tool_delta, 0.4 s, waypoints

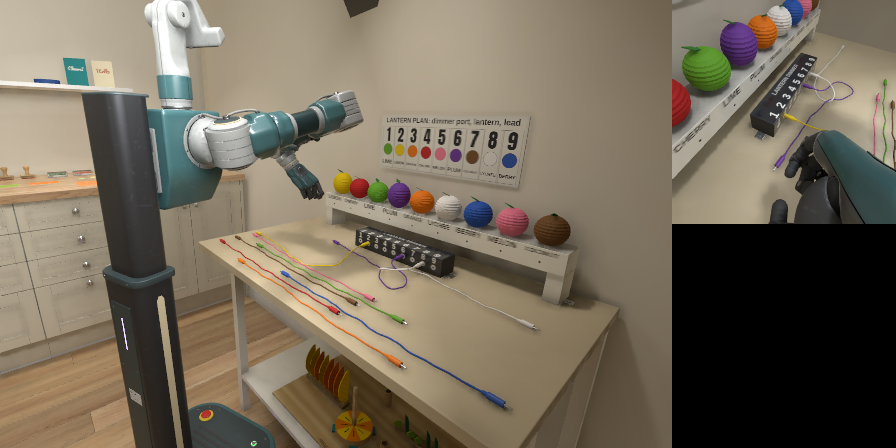R -78 277 1261, 18 87 45, 73 19 -66, 14, tips 17 26 106, 17 67 108, 6 43 74, -10 40 66, -21 39 59. Base. Camera 442, 1 29 96, 100 -2 0

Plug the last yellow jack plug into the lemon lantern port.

R447457520520490453500t500501500i500500500m500500500r500500500l500500500
